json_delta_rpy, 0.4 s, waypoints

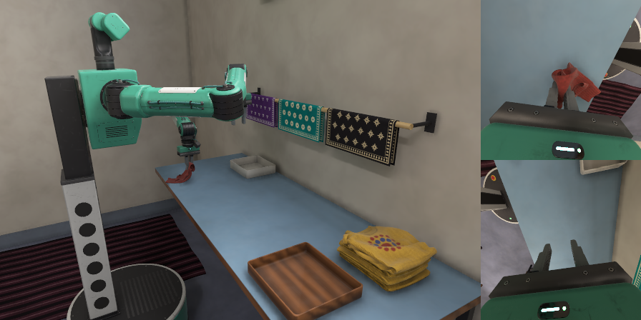R 545 -227 364, 1 1 -100, 100 1 1, 40. L 407 105 76, -2 0 -100, -100 -5 2, 12. Base. Camera -67 -1464 637, 42 85 -31, 89 -45 -3

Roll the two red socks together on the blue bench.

{"right": {"position": {"x": 0.0, "y": 0.0, "z": -0.2}}, "left": {"position": {"x": 1.2, "y": -1.6, "z": 56.5}, "rotation": {"roll": 0.1, "pitch": -0.3, "yaw": 11.2}, "grip": 0.07}, "base": {"forward": 0.1, "left": -0.2, "turn_left": 0.0}}
